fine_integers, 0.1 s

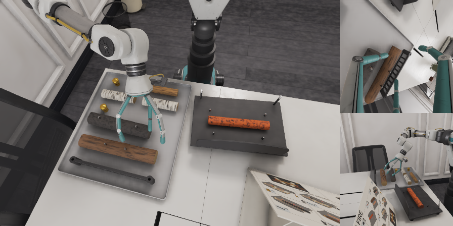R 576 -204 106, 63 10 -77, 77 -13 62, 116, tips 0 -34 200, 68 40 199, -69 40 199. Base. Camera 792 -65 694, -45 -10 -89, -9 99 -7
57623,-20398,10637,19637,17749,7971,11568,0,-3434,19987,6841,3993,19930,-6855,3961,19916,0,0,0

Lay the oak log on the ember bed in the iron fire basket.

59116,-26201,10660,21086,18544,5385,11524,0,-3438,19983,6827,3980,19937,-6827,3952,19921,-6,20,-1
